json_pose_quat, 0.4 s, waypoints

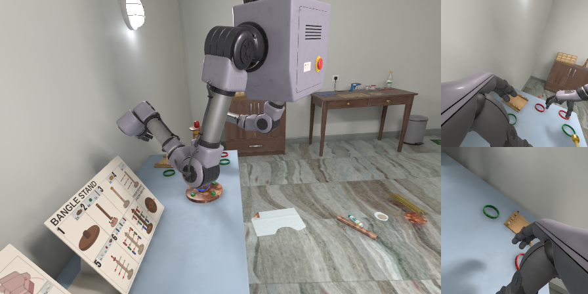R 574 -205 870, 0 1 -100, 87 50 1, 84, tips 15 -3 125, 25 96 125, 5 97 125, -11 40 66, -27 38 59. L 506 139 1062, -9 -73 -67, -98 20 -9, 84, tips 14 3 124, 25 -96 126, 5 -97 125, -11 -40 66, -27 -38 59. Base. Camera -352 744 1380, 61 -71 -36, -78 -63 -7
{"right": {"position": [0.574, -0.205, 0.870], "rotation": [0.001, 0.500, 0.866, 0.004], "gripper": 0.084, "thumb": [0.015, -0.003, 0.125], "index": [0.025, 0.096, 0.125], "middle": [0.005, 0.097, 0.125], "ring": [-0.011, 0.040, 0.066], "little": [-0.027, 0.038, 0.059]}, "left": {"position": [0.506, 0.139, 1.062], "rotation": [0.284, 0.563, -0.721, 0.287], "gripper": 0.084, "thumb": [0.014, 0.003, 0.124], "index": [0.025, -0.096, 0.126], "middle": [0.005, -0.097, 0.125], "ring": [-0.011, -0.040, 0.066], "little": [-0.027, -0.038, 0.059]}, "base": [0.000, 0.000, 0.000]}

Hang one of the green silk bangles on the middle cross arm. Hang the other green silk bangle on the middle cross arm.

{"right": {"position": [0.575, -0.205, 0.870], "rotation": [0.001, 0.500, 0.866, 0.002]}, "left": {"rotation": [0.284, 0.563, -0.721, 0.288], "thumb": [0.015, 0.003, 0.124], "middle": [0.005, -0.096, 0.125]}, "base": [0.024, 0.079, -0.226]}
